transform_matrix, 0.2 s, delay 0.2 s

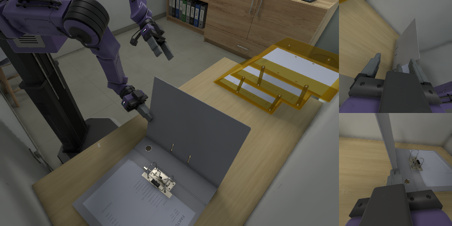R 485 -331 113, 68 -66 -32, -61 -75 25, 2. L 538 -140 279, 48 -76 -43, -51 -64 57, 80. Camera 554 -843 698, 1 68 -74, 100 0 1
right matrix: 0.411 -0.610 0.678 0.485 -0.026 -0.751 -0.660 -0.331 0.911 0.253 -0.324 0.113; gripper: 0.002
left matrix: 0.716 -0.509 0.478 0.538 0.055 -0.642 -0.765 -0.140 0.696 0.574 -0.432 0.279; gripper: 0.080

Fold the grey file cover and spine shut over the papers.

right matrix: 0.221 -0.650 0.727 0.467 -0.258 -0.758 -0.599 -0.360 0.941 -0.055 -0.335 0.139; gripper: 0.000
left matrix: 0.716 -0.509 0.478 0.538 0.054 -0.642 -0.765 -0.140 0.696 0.573 -0.432 0.279
